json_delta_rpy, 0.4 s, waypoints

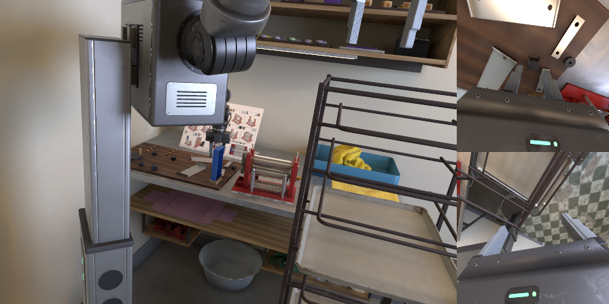R 300 -414 1451, 0 0 -100, 0 -100 0, 110. L 442 466 900, -1 0 -100, 84 -54 -1, 42. Base. Camera -225 -862 1423, 46 83 -32, 89 -45 10

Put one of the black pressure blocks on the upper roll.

{"right": {"position": {"x": -0.1, "y": -0.7, "z": -0.2}}, "left": {"position": {"x": -0.9, "y": -1.8, "z": -36.4}, "rotation": {"roll": 0.1, "pitch": -0.7, "yaw": 3.0}}, "base": {"forward": 0.0, "left": 0.1, "turn_left": 0.0}}
